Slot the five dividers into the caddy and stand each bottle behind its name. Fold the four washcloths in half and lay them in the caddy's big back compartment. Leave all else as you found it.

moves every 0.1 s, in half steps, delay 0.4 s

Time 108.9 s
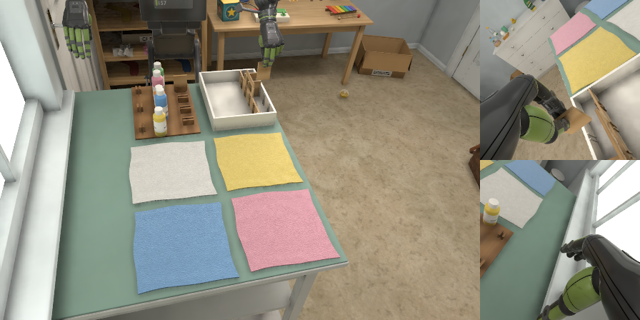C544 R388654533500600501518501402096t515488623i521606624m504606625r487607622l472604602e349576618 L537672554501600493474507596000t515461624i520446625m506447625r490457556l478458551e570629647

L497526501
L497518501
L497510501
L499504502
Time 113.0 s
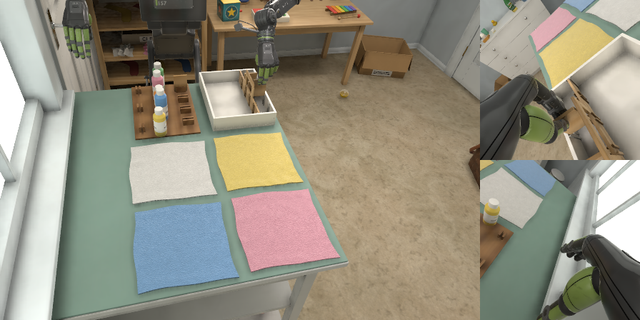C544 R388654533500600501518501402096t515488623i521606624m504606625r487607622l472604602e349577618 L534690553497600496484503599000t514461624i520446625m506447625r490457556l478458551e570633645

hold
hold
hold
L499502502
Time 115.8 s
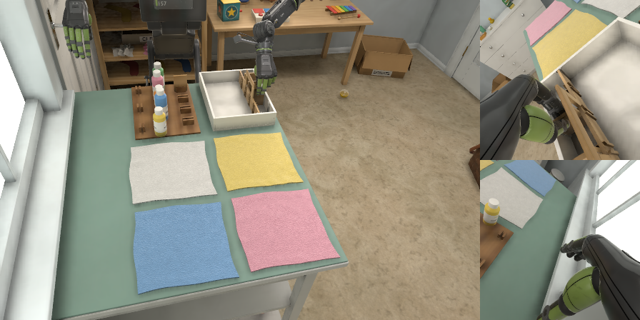C544 R388654533500600501518501402096t515488623i521606624m504606625r487607622l472604602e349577618 L534701553497600496484504599000t514461624i520446625m506447625r490457556l478458551e570636644

L499498502i502492500m500491500r500502506l500501503
Lt501505500i503495500r500501504l501502506
Lm500499500r500500502l500501503
Lr500500502
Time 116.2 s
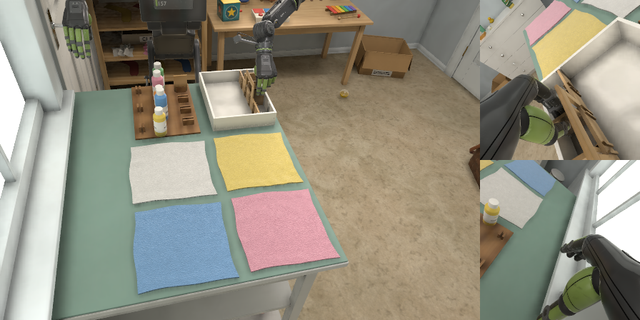C544 R388654533500600501518501402096t515488623i521606624m504606625r487607622l472604602e349577619 L534701553497600496484503599006t514465624i520443625m506444626r490457556l478458551e570636644

L499494502i501500500l500500502
L499480502r500500502
L501462503i501499500m500499500r500500502
L501454503i500499500r500500502l501500502
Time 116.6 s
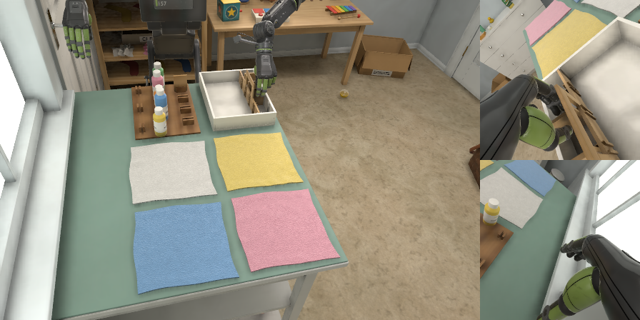C544 R388654533500600501518501402096t515488623i521606624m504606625r487607622l472604602e349577619 L534701553497600496484503599022t515472624i523435625m506435626r490459561l478460556e570636644

L501452503t500501500i500499500m500498500r500500502
L500446500i500499500
L499442502t500502500i500499500r500501501
L499436502i500499500r500501501
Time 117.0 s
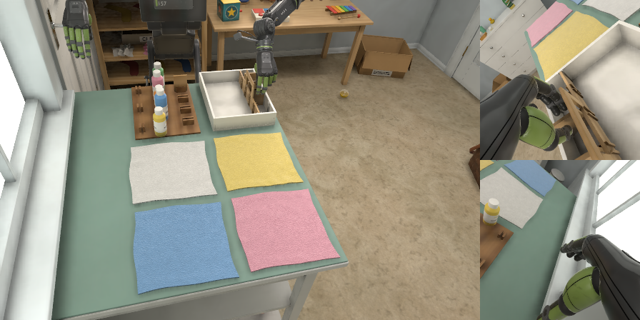C544 R388654533500600501518501402096t515488623i521606624m504606625r487607622l472604602e349577619 L534697553497600496484503599022t515472624i524435625m506435626r490459563l478460558e570635645

L499440502
L499462502
L497486501
hold
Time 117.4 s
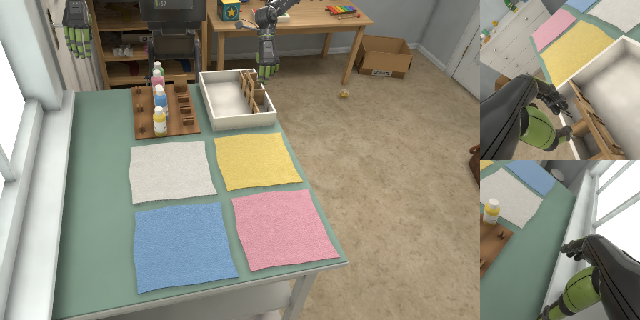C544 R388654533500600501518501402096t515488623i521606624m504606625r487607622l472604602e349577619 L534686553497600496484504599024t515473624i524434625m506433626r490459565l479460559e570632646

hold
L483498505i500499500m500499500e498490495
L466496507
L446494508
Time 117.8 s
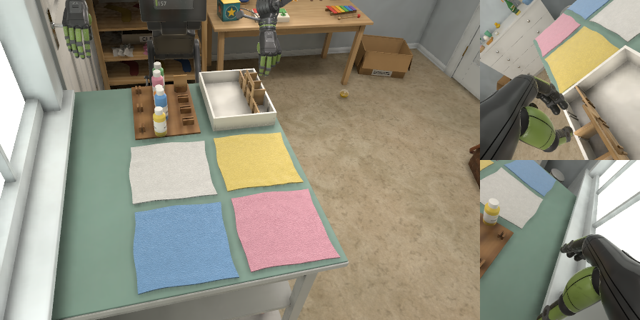C544 R388654533500600501518501402096t515488623i521606624m504606625r487607622l472604602e349577619 L534678553497600496484503599026t515474624i524433625m506433626r490460566l479460559e570630647

L431496509t500501500
L426494509
L426494511
L425496513500498500500
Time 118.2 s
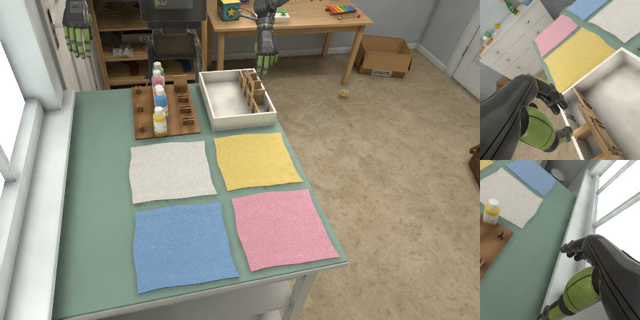C544 R389654533500600501518501402096t515488623i521606624m504606625r487607622l472604602e349576618 L531678554497600496484504599026t515474624i524432625m506432626r490460566l479460559e570628645

L424498517e474482454
L423502519502498501500e470478453
L422506520503498499500i500499500m500499499
L422508520503496499500
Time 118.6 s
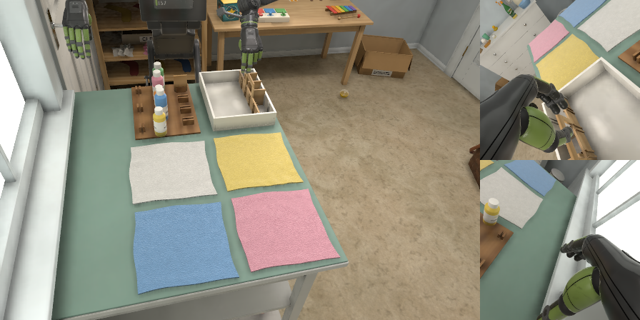C544 R388654533500600501518501402096t515488623i521606624m504606625r487607622l472604602e349576618 L514677556497600496484504599027t514474624i524432625m506432626r490460566l479460559e565626636

L424508521503496499500m500499500
L423508523
L423508523503496499500
L424508521e442486444
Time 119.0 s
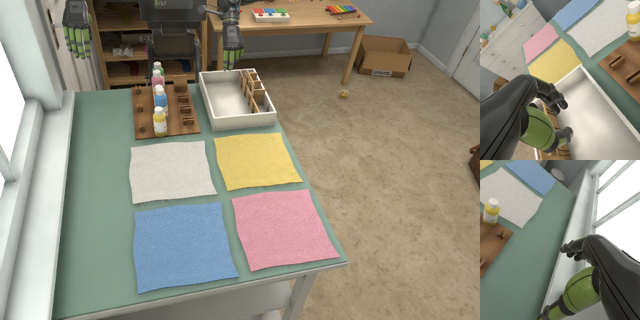C544 R388654533500600501518501402096t515488623i521606624m504606625r487607622l472604602e349576618 L497678560498600497482502598028t514474624i524432625m506432625r490460566l479460559e558623625

L424508521502496501500t501501500
L424506521
L426506522501498498500
L436510517501498498500
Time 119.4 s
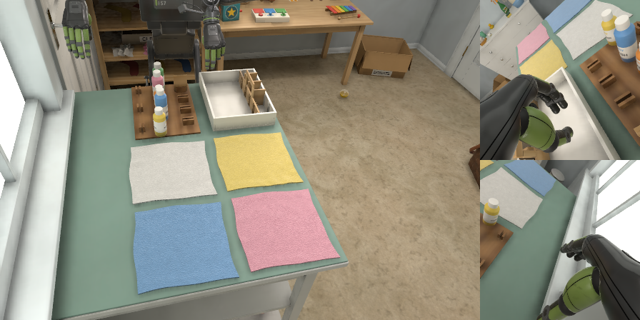C544 R388654533500600501518501402096t515488623i521606624m504606625r487607622l472604602e349577618 L481680565499600499479501598028t514474624i524431625m506431625r490460566l479460559e547621613

L451514512502498501500
L468518505502498501500
L480520501e478506485
L489516500
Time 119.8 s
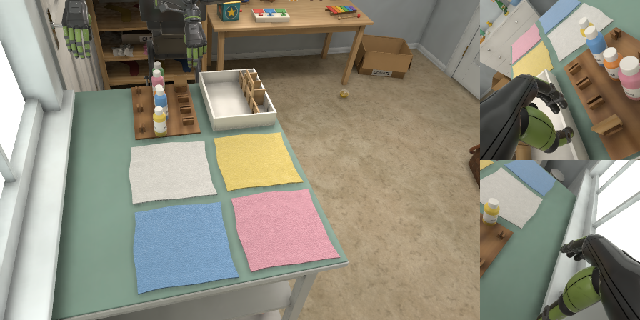C544 R388654533500600501518501402096t515488623i521606624m504606625r487607622l472604602e349577619 L467682568499600500477500597029t515475624i524431625m506431625r490460566l479460559e536620604

L494510500
L497504501
L499500502
hold
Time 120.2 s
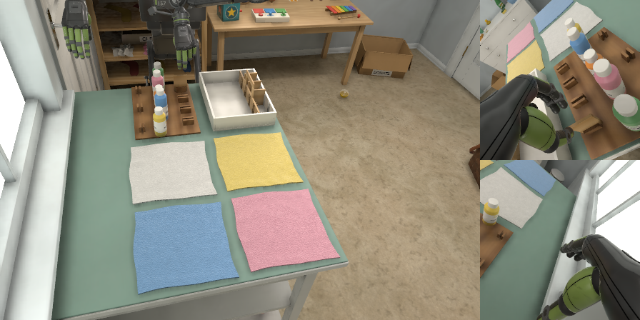C544 R388654533501600501518501402096t515488623i521606624m504606625r487607622l472604602e349576618 L458687569500600501476499597029t515475624i524431625m506431625r490460566l479460559e527622599

hold
hold
hold
L503498503
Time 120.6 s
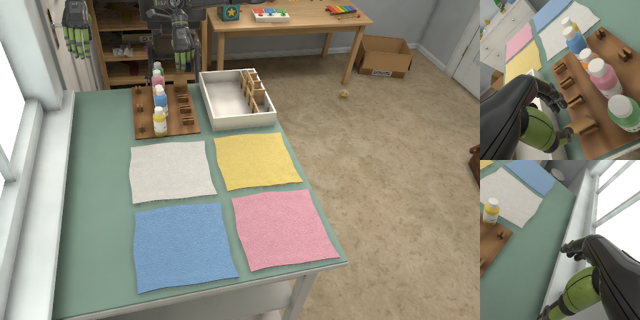C544 R388654533501600501518501402096t515488623i521606624m504606625r487607622l472604602e349576618 L457688569500600501476499597029t515475624i524431625m506431625r490460566l479460559e526622598

hold
L504498501
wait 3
L501506503t500498500i500501500m500502500
L501516503t500493499i499504499m500504499r500500498l500500499
L501526503t500497500i500502500m500502500r500499500l500501500
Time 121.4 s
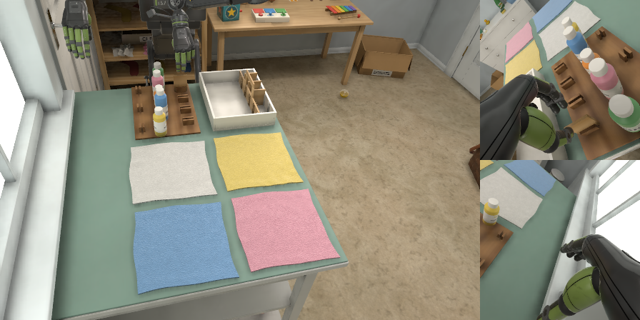C544 R388654533501600501518501402096t515488623i521606624m504606625r487607622l472604602e349576618 L457688569500600501476499597029t515475624i524431625m506431625r490460566l479460559e527622598

L501532503t500491498i499505499m500505498r500500498l500500498
L501536503t500499500i501500500m500501500r500500501l500500501
L501534503t501492498i500504499m500505499r500500499l500500499
L502528501t500501500i500499500m500500501r500500501l500500501
L501520503t500494499i499503500m500503499r500500499l501500499e499506497
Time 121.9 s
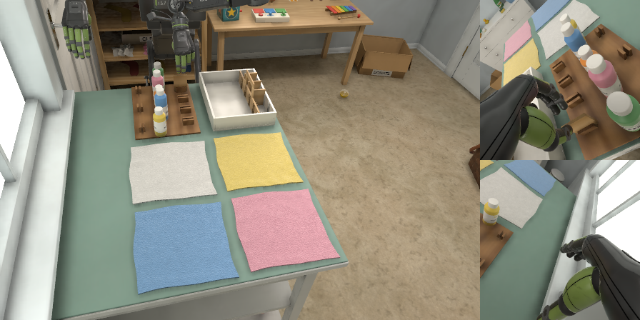C544 R388654533501600501518501402096t515488623i521606624m504606625r487607622l472604602e349576618 L457691569500600501476499597022t515471624i523434625m506434625r490460565l479461559e526624598

Lt499503501i500498500m500499500r500500501l501500501
L501500503t500497500i500502500m500502500r500500499l500500499
Lt500506502i501499501m500497501r500500501l500500501
Lt500500501i500502501m500503501
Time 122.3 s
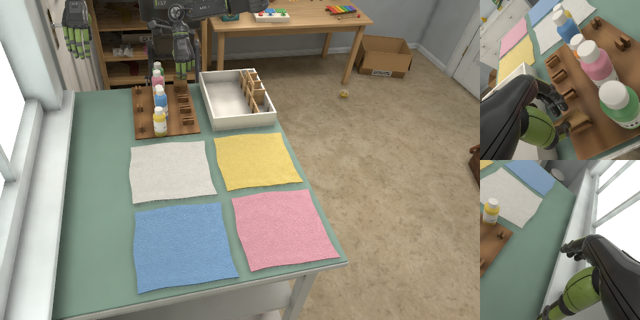C544 R388654533501600501518501402096t515488623i521606624m504606625r487607622l472604602e349576618 L457699569499600501476499597014t516466622i523436624m506438624r490460565l478461559e526629597

Lt500499501i500503501m500503501
Li500505500
Lt500496500i500506500m500505500
Lt500496500i500506500m500505500
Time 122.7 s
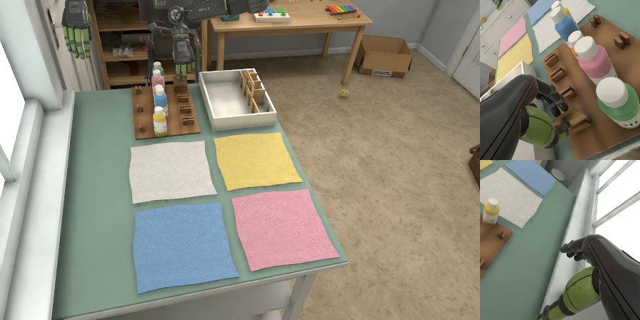C544 R388654533501600501518501402096t515488623i521606624m504606625r487607622l472604602e349576618 L457700569499600501476499597015t515467624i524436625m506437625r490460565l479461559e525629596

Li500506500m500505500
Lt500496500i500506500m500506500
Lt500495498i500503498m500503498
Lt502482493i498508496m499507495r500500498l500500498
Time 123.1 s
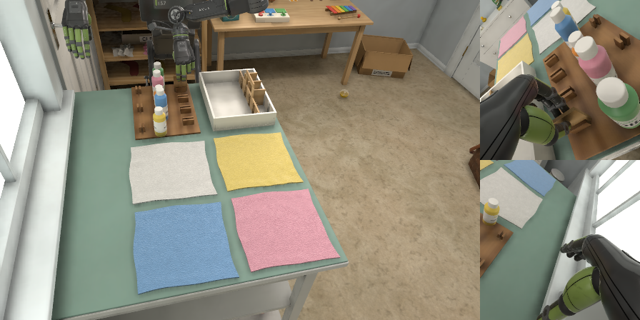C544 R388654533501600501518501402096t515488623i521606624m504606625r487607622l472604602e349576618 L457700569499600501476499597006t515463624i524443626m506443626r490460566l479461559e525629596

Lt503471486i497512493m499512492r500500497
Lt504469485i496515493m499514492l501500497
Lr500500497
Lt504471486r500500497l501499498
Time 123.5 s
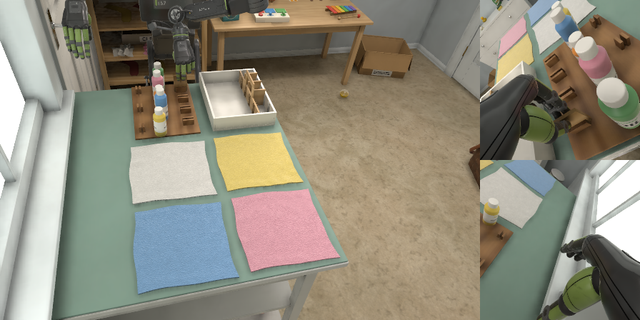C544 R388654533501600501518501402096t515488623i521606624m504606625r487607622l472604602e349576618 L457700569499600501476499597003t515463625i524446626m506446626r490460566l479461559e525629596

Ll501500498
Lr500500497l500500498
hold
L501494503r500499497l500500498
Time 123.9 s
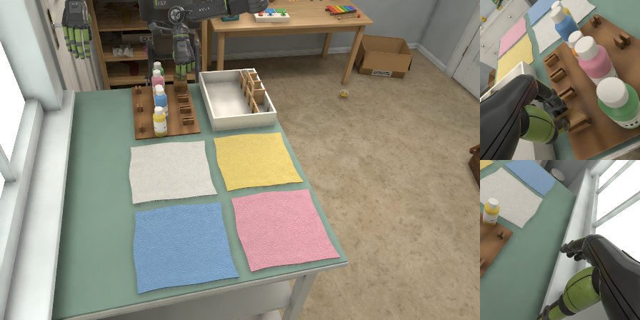C544 R388654533501600501518501402096t515488623i521606624m504606625r487607622l472604602e349576618 L457700569499600501476499597000t516461624i522445625m508446625r490460562l479461556e525629596

L501488503
L501480503
L504474501m497514492r499499498l500499499
L504468501
L506464502
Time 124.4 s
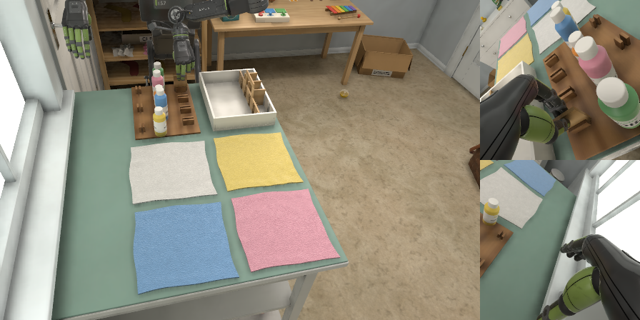C544 R388654533501600501518501402096t515488623i521606624m504606625r487607622l472604602e349576618 L457700569500600501476499597000t516461624i522445625m508446625r490460559l479460554e525629597

L508458501m504513493r500498499l500499499
L512456502
L513454500t502471485i498516493l500499499
L516456497e516474514
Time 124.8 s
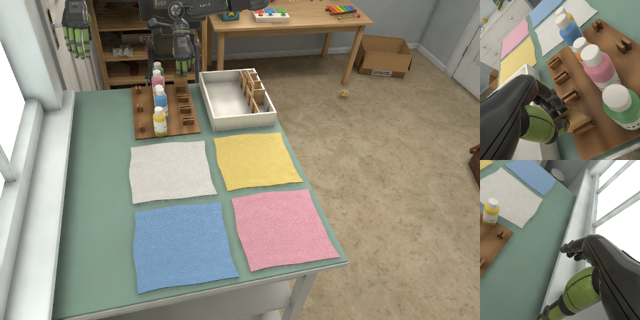C544 R388654533501600501518501402096t515488623i521606624m504606625r487607622l472604602e349576618 L458695569499600501476499597000t515461624i522446625m501446624r490459557l479460552e526626597

L521460495e519474518
L531466486
L543476475497502501500
L554486469497504501500
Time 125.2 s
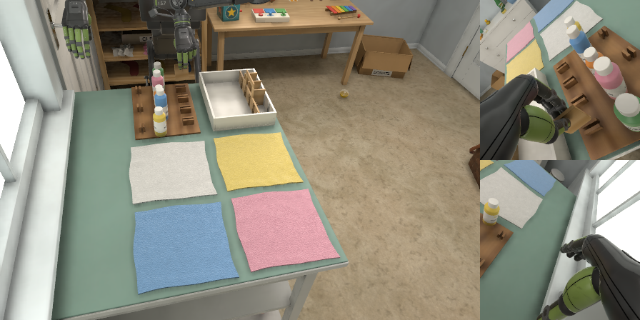C544 R388654533501600501518501402096t515488623i521606624m504606625r487607622l472604602e349576618 L460686569500600501476499597000t516461624i522445625m506447624r490457556l478459551e529622600

L562494463
L564496459497502501500t500472486
L564498459497504501500
L566498460e538508531
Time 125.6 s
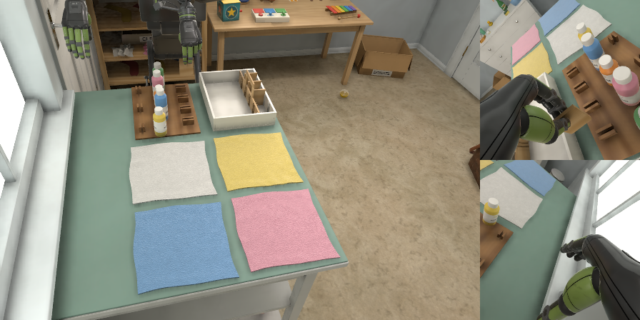C544 R388654533501600501518501402096t515488623i521606624m504606625r487607622l472604602e349577618 L466679565499600500477500597000t516460623i522445625m506447624r490457556l478458551e535618604

L566496460497502501500e532506529
L564494459497502501500e532506529
L564496459497504501500
L565498458
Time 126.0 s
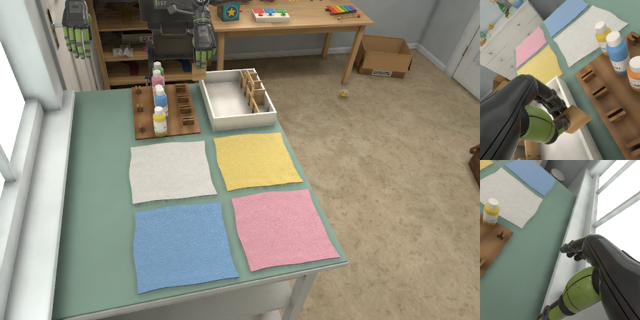C544 R388654533501600501518501402096t515488623i521606624m504606625r487607622l472604602e349577619 L479679556499600499479501598000t516460623i522445625m506446624r490457556l478458551e545621611

L564498459497502501500
L563496461497502501500
L563496468498504499500
L564496477
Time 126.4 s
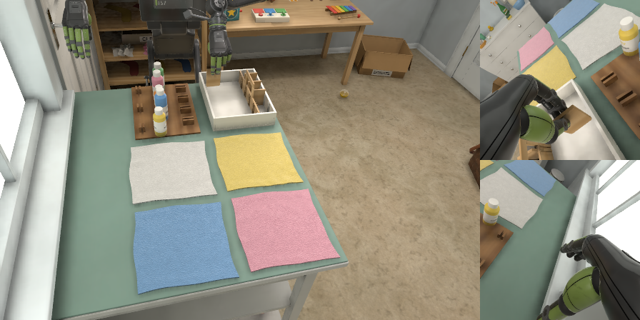C544 R388654533501600501518501402096t515488623i521606624m504606625r487607622l472604602e349576618 L493678547498600498481502598000t516460623i522445625m506446624r490457556l478458551e552623617

L564498489497500501500
L564500500497500501500e521504529
L566500507
L567498510
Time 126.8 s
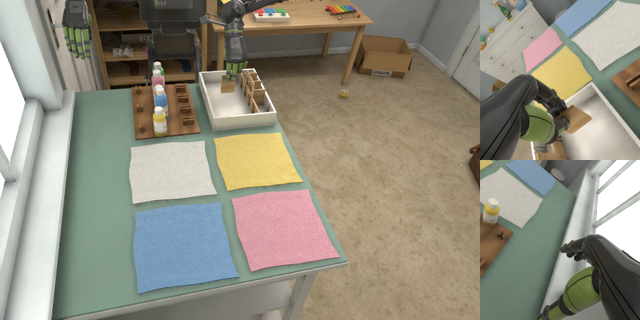C544 R388654533500600501518501402096t515488623i521606624m504606625r487607622l472604602e349576618 L507678538497600497484502599000t516460623i522445625m506446624r490457556l478458551e556625621

L564502511t499472486m499512494
L560502509
L554504509
L541506509
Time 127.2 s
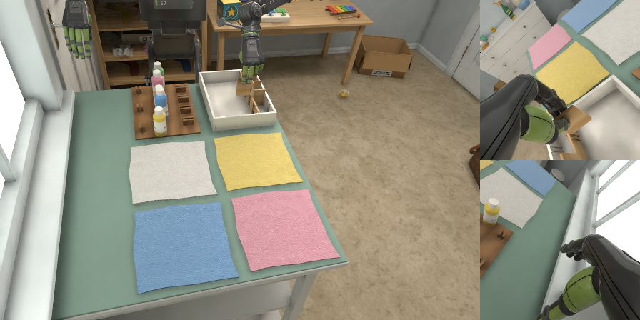C544 R388654533500600501518501402096t515488623i521606624m504606625r487607622l472604602e349576619 L521679537497600496484503599000t516460623i522445625m506446624r490457556l478458551e561627627

L528510506
L514512503
L504514501
L499512502
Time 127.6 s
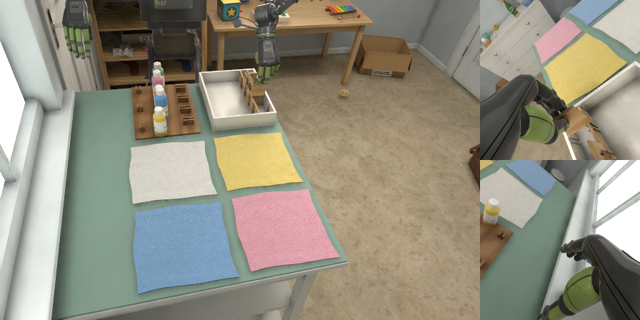C544 R388654533500600501518501402096t515488623i521606624m504606625r487607622l472604602e349576618 L535680538497600496484503599000t515460623i522445625m504446625r490457556l478458551e566630635

L497508503
hold
L499498502
hold
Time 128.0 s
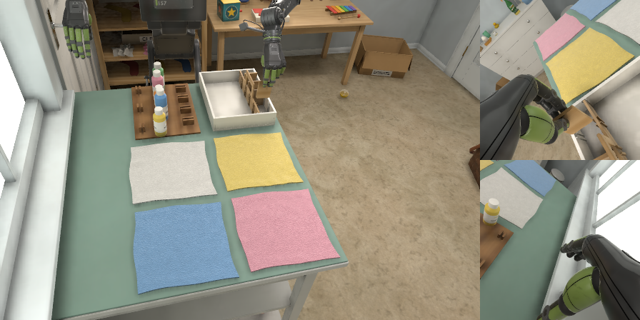C544 R388654533500600501518501402096t515488623i521606624m504606625r487607622l472604602e349576618 L538682539497600496484503599000t515460623i522445625m504446625r490457556l478458551e566631635

hold
hold
hold
Lt499473486e498490499
L495496502
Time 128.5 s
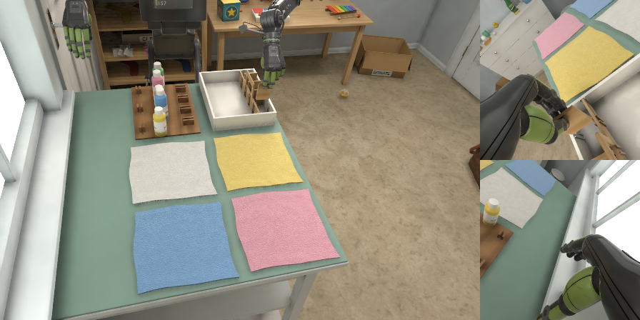C544 R388654533500600501518501402096t515488623i521606624m504606625r487607622l472604602e349576618 L538684539497600496484503599000t515460623i522445625m504446625r490457556l478458551e566631635

hold
L497498501
hold
hold
L499498502499500497500
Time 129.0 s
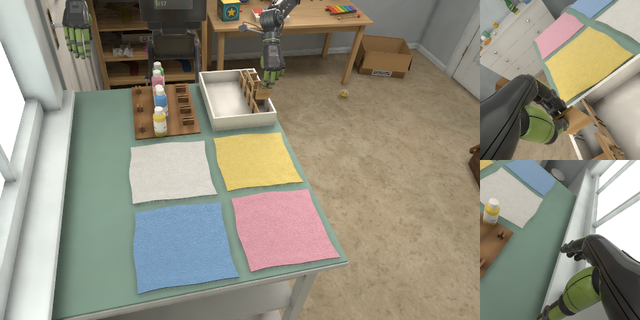C544 R388654533500600501518501402096t515488623i521606624m504606625r487607622l472604602e349577619 L537684539497600496484503599000t514460623i522445625m504446625r490457556l478458551e566630635

L499500504497498497500
L499502504495496496500
L501502503493496495500
L499502502493496495500
L499502504
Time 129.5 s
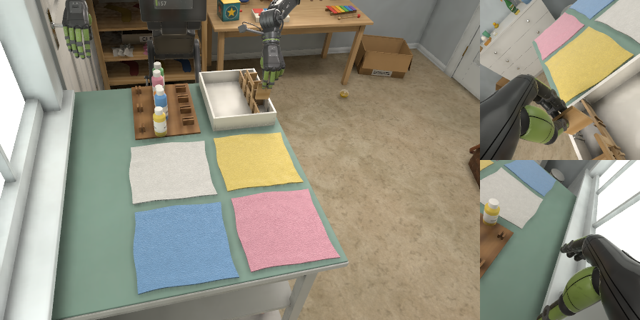C544 R388654533500600501518501402096t515488623i521606624m504606625r487607622l472604602e349577619 L537684539498600496484504599000t514460623i522445625m504446625r490457556l478458551e566630635

L499504504498498499500
L499504502
L499502502
L499500502
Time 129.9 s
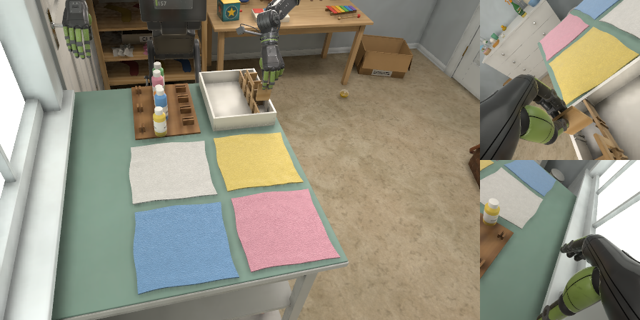C544 R388654533500600501518501402096t515488623i521606624m504606625r487607622l472604602e349577619 L538685539501600491481509598000t514460623i522445625m504446625r490457556l478458551e566631636

hold
hold
hold
L499500502
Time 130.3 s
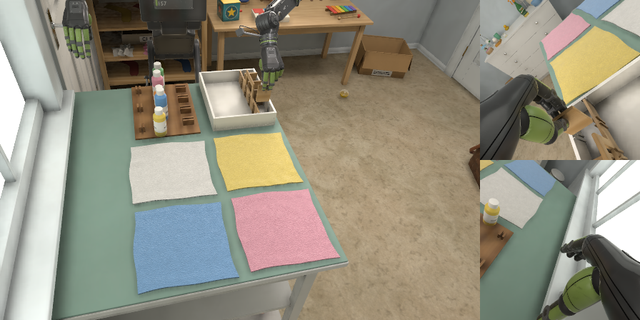C544 R388654533500600501518501402096t515488623i521606624m504606625r487607622l472604602e349577619 L538686539501600491480509598000t514460623i522445625m504446625r490457556l478458551e566631636

hold
L499502502
L499504502
L499506502
L497506501
L497508501
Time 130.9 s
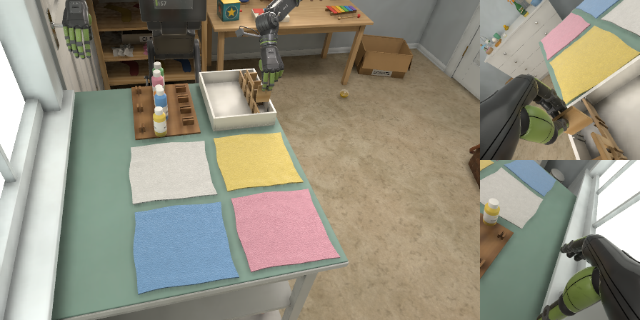C544 R388654533500600501518501402096t515488623i521606624m504606625r487607622l472604602e349577619 L538686539501600491480509598000t514460623i522445625m504446625r490457556l478458551e566632636

L499508502
L499510502t499473487m501514493
L499510502
L497510501
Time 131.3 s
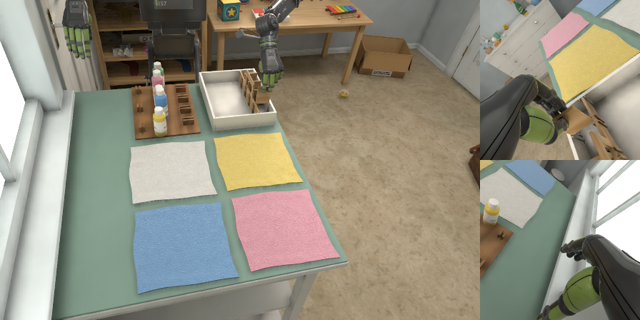C544 R388654533500600501518501402096t515488623i521606624m504606625r487607622l472604602e349577619 L538688539501600491480509598000t514460623i522445625m504446625r490457556l478458551e566632636

L497510501
L499508502
L499504502
hold
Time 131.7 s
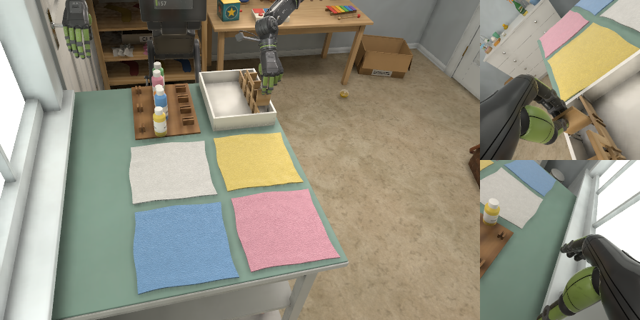C544 R388654533500600501518501402096t515488623i521606624m504606625r487607622l472604602e349577619 L538691539501600491480509598000t514460623i522445625m506445625r490457556l478458551e566633636

hold
hold
L499502502
L499506502
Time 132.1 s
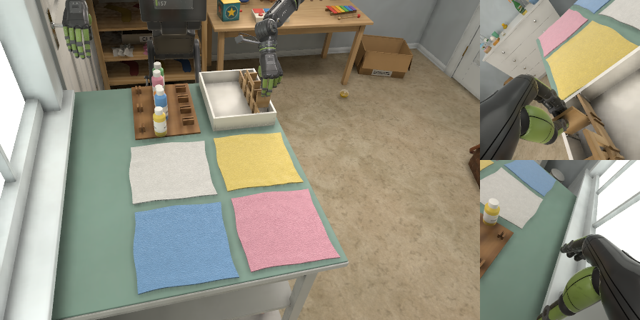C544 R388654533500600501518501402096t515488623i521606624m504606625r487607622l472604602e349577619 L538693539501600491480509598000t514460623i522445625m507445625r490457556l478458551e566634635

L499512502
L499516502t501473487m498514492
L499518502
L499516502
L499514502
